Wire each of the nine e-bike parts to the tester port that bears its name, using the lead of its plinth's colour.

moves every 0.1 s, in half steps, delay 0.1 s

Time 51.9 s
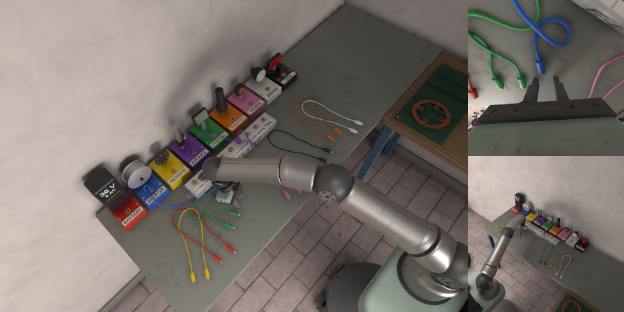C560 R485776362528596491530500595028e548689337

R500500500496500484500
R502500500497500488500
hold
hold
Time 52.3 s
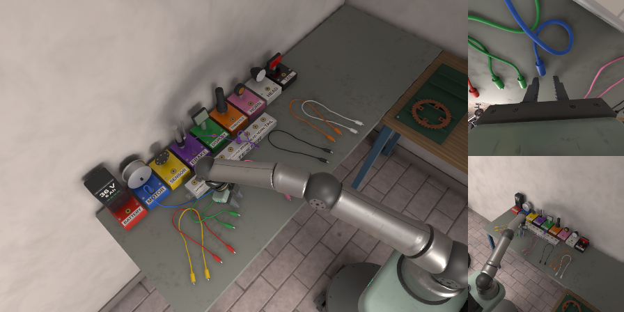C560 R485776362538592488530500595028e544699336

hold
hold
R488500501
R476500503500498502500
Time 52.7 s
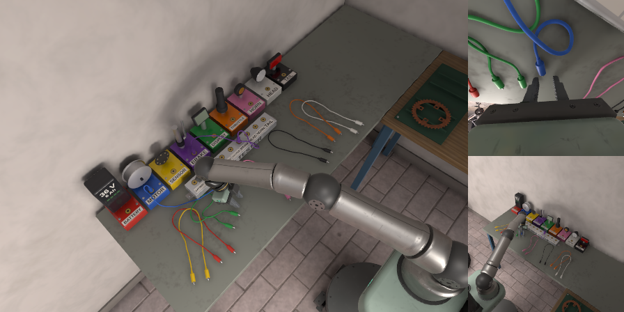C560 R485776362538592488530500595028e544700336

R468504504500498504500
R466502504501500508500
R470502504503500510500
R476498505503498510500
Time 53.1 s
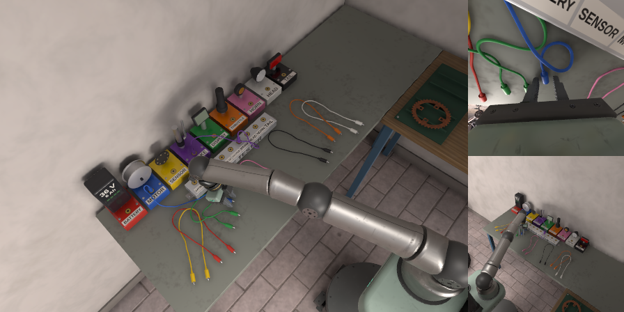C560 R478776363535593489529500596028e541710334

R484498504503500508500
R492500503503500506500
hold
hold
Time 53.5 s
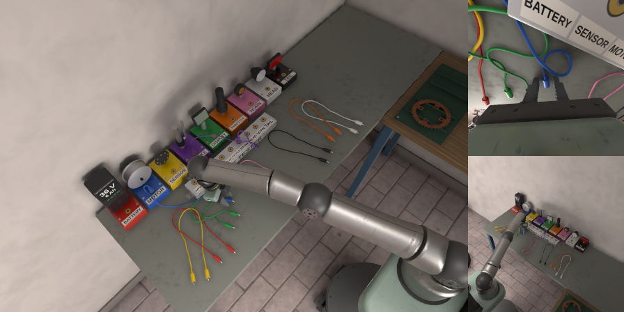C560 R475776364530595491529500596028e541710334

R500502500
hold
R500500500500500500497
hold
R500500500500500500497
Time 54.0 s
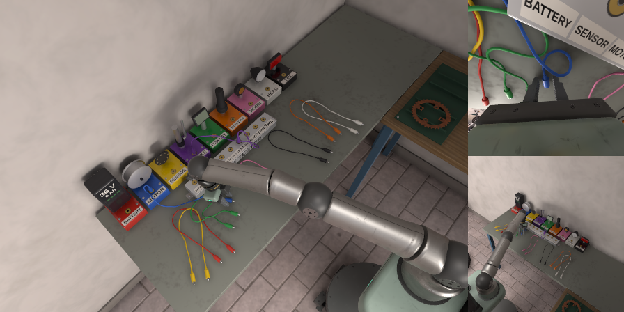C560 R475776364530595491529500596025e541709334

hold
R500500500500500500497
hold
R500500500500500500497
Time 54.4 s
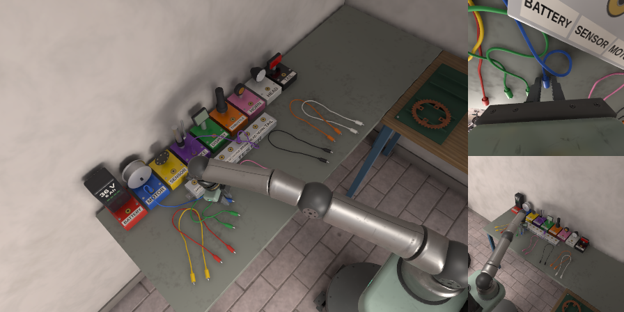C560 R475776364530595491529500596019e541709334

hold
R500500500500500500497
hold
R500500500500500500497
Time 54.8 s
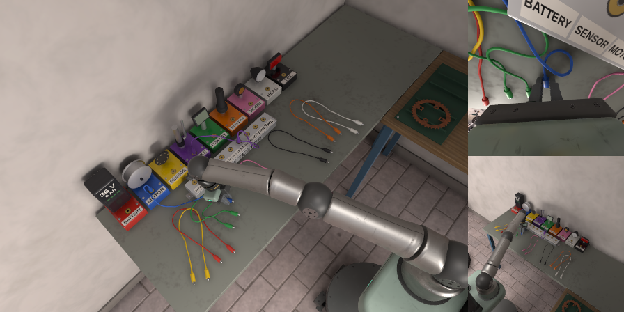C560 R475776364530595491529500596013e541709334

hold
R502500500
R508500497498500498496
R517500494497500494509
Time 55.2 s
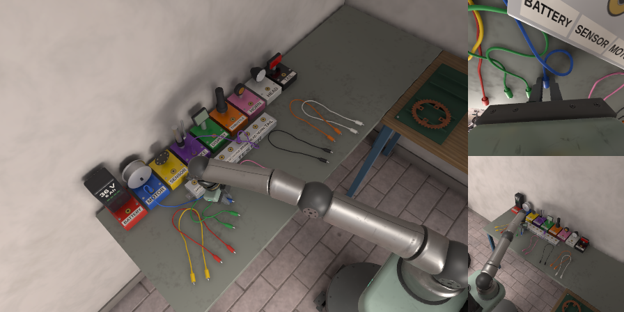C560 R476776363530595491529500596013e541709334

R523498493497500490500
R523498493497500488500
R520500496497500490500
R514502496497500492500
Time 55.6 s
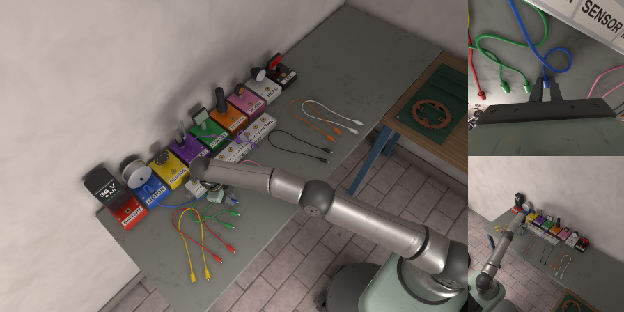C560 R480776362536593489529500596013e541707335

R508502497
R502506498500500498500
R500504500
hold
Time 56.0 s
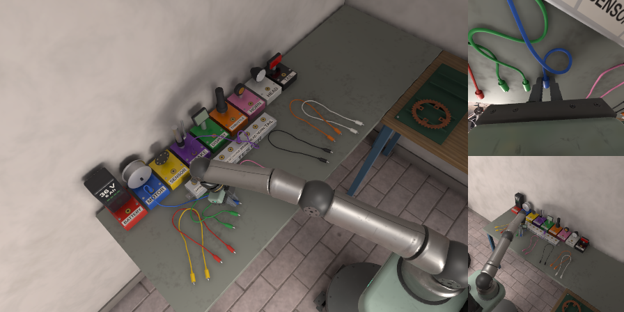C560 R482776362539591488529500596013e541707335

hold
R500504500500500500490
R500500502500500502500
R497480504503502510500
R495456509506504519500
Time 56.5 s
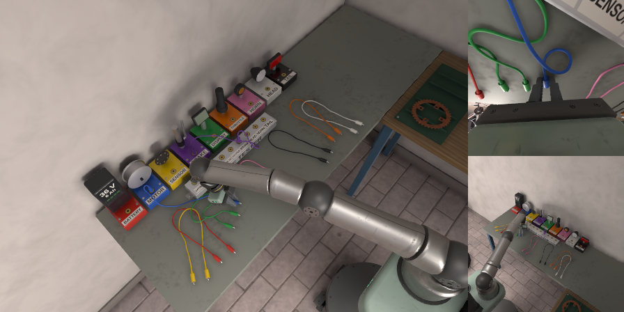C560 R482776362539592488529500596013e541707335

R490440515510508533500
R485438524513510545500
R482440532518512548500
R476448539518514546500
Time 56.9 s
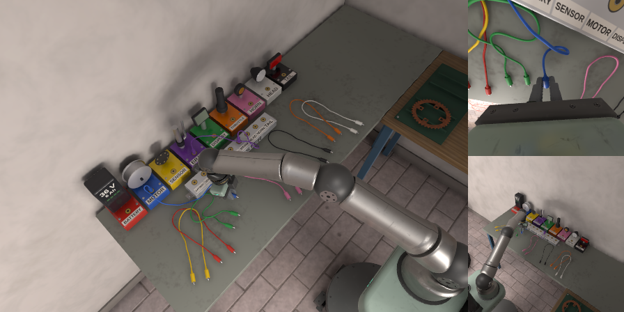C560 R479765365516599494534500594012e551683336

R471458546519514544500e555434502
R470464550522514546500
R470470550522514546500
R468476554521514544500
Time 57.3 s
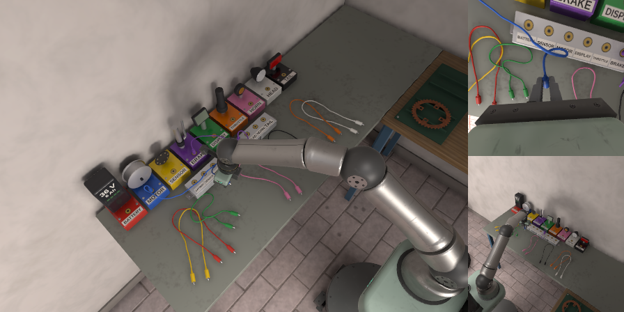C560 R474755375481598509543500590012e563666336

R466484556523510544500
R466492554528506545500
R470500550528506545500
R473508546528504545500
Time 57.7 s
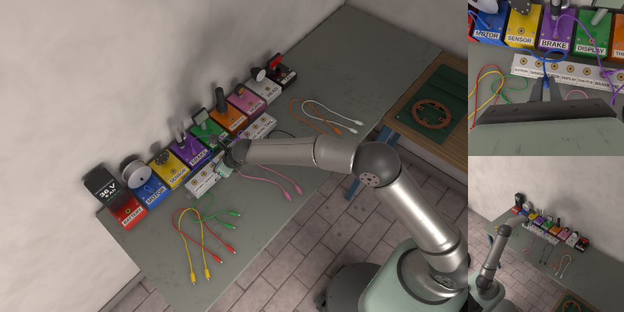C560 R467751387452583528550500586012e567661335

R474518537528502545500
R480526531527502543500
R486530522522502536500
R492530513517502528500
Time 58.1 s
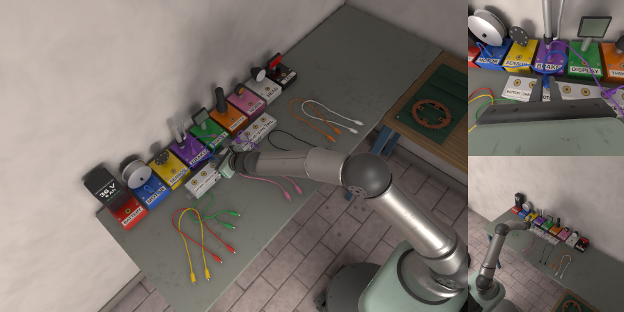C560 R461755395429556543553501585012e560665329

R495524507512502517500
R496512502
R500504500502500502500
hold
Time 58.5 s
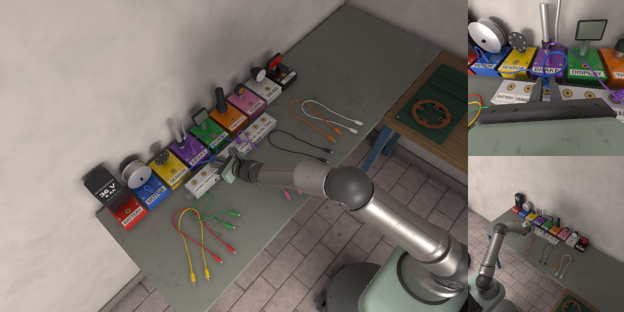C560 R460760397423541549553500585012e553671326

hold
R500500500
hold
R500508500
R500516500
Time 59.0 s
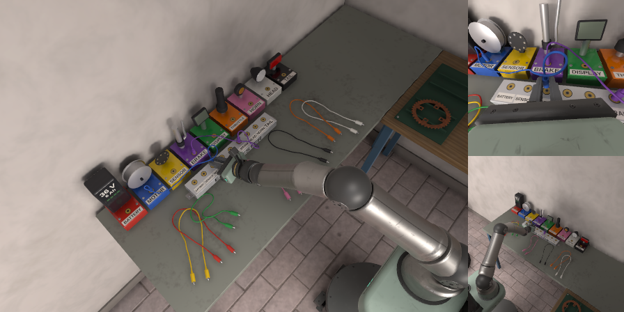C560 R460760397423541549553500585012e553672326

R500520502
R500520500
R502524500
R502536498
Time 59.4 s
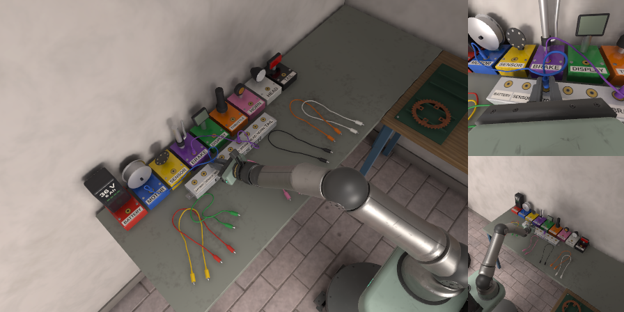C560 R460763397422540549553500585012e552674326

R504546500
R504546500
R504544500
R504542500
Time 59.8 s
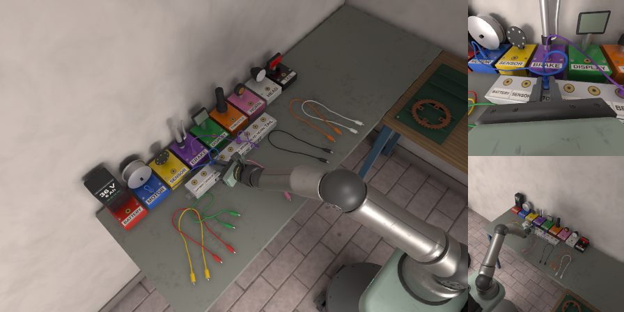C560 R460765397421537549553500585012e550676327

R502530502
R502516502
R502508502
R502500502
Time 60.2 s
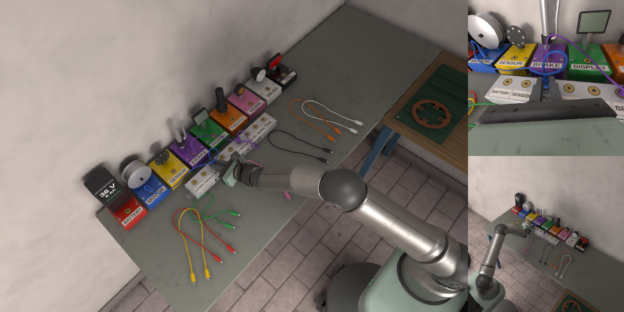C560 R460765397422539549553500585012e551676327

R502498502
hold
R502498502
hold
R502498502500500500516
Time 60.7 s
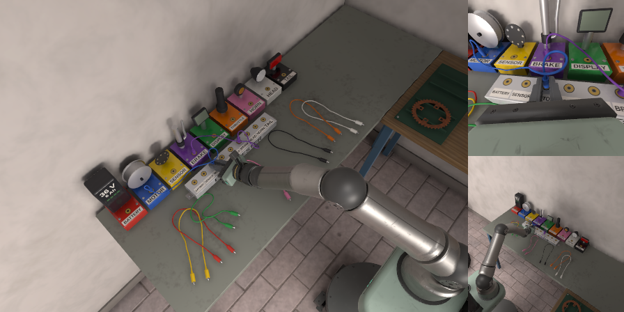C560 R460765397423541548553500585012e551675327

hold
hold
hold
R502496498
R511474493
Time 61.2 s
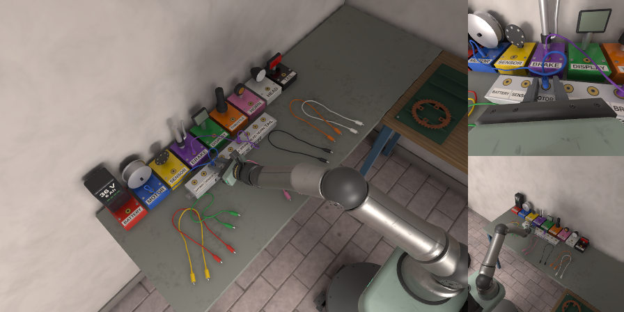C560 R461765397423541548553500585028e551674327

R520446481
R530416466500498500500
R536404449498496496500
R535414439488496481500
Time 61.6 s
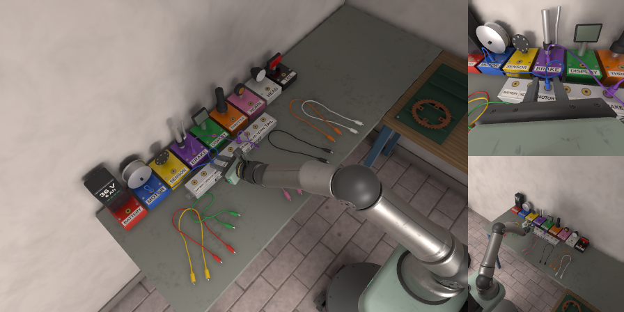C560 R465754393422541548553500585028e557664323

R530434432480494464500
R526460434472492453500
R523480441469492445500
R521494443471494443500
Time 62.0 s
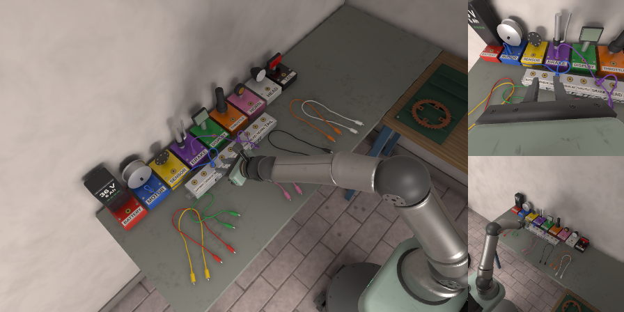C560 R472739378432563537549501587028e574648320

R519506439471492441500
R519522437469492441500
R517536442469492441500
R515548442471492441500
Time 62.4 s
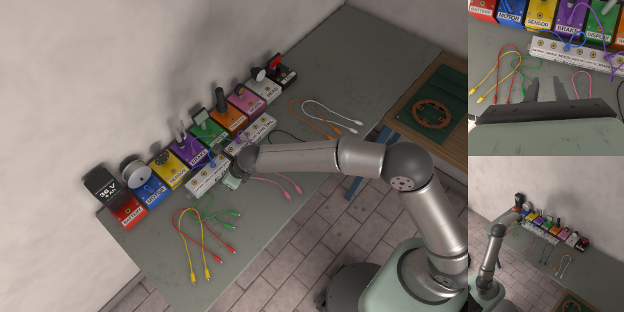C560 R476740366465592517544500590028e575651328

R514560448473494439500
R513574456473494439500
R510582463475494443500
R509582475480496454500
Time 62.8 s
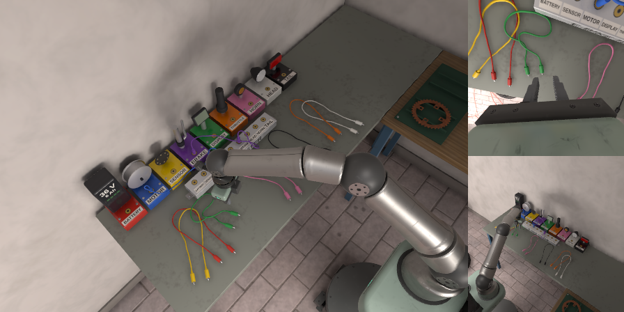C560 R479752354510599496539500592028e557670332

R506572485486498465500
R503546494492500481500
R502526498
R502508500500500498500
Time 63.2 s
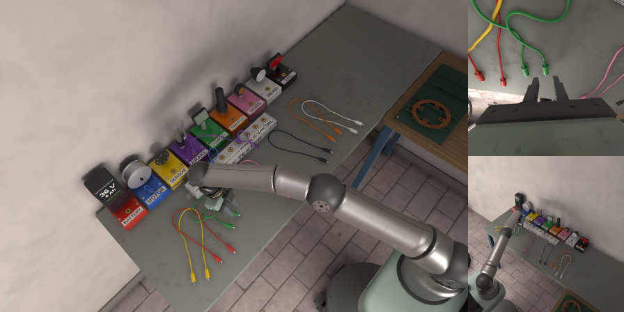C560 R480767350536592485538500593028e544694332

hold
hold
hold
R500514502500500498500
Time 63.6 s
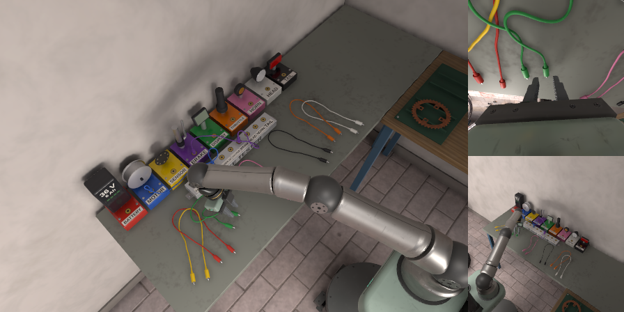C560 R481768350537592485538500593028e543696332

R498526502497498494500
R498532500497498492500
R500530500499500492500
R500520500500500496500
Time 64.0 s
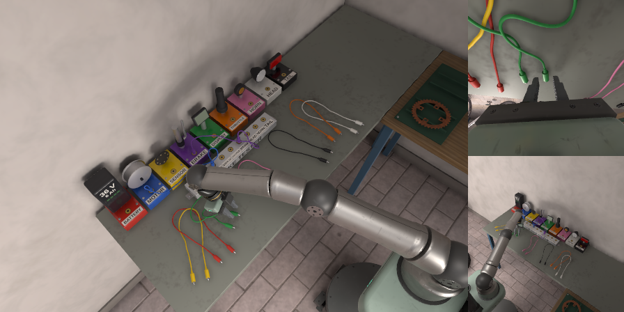C560 R480773351540590484537500593028e541702332

R500510500
R500502500
hold
hold
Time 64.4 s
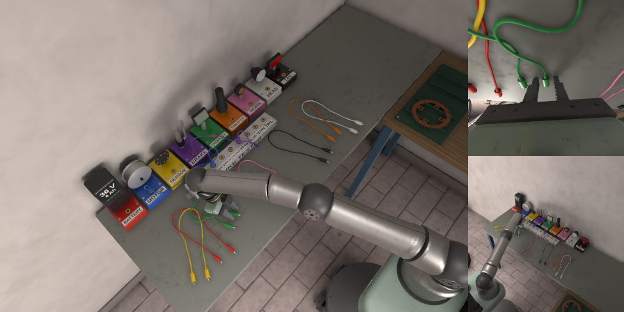C560 R481776351542589484537500593028e540706332

hold
R500500500500500498472
hold
R500500500
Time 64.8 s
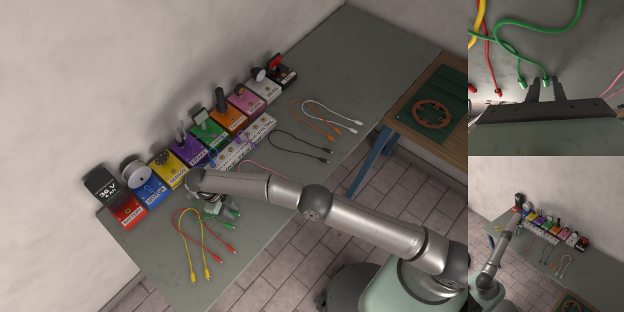C560 R480776351542589484537500593013e540707332

hold
R498486502501500506500
R497458508504500514500
R495432525511504525500
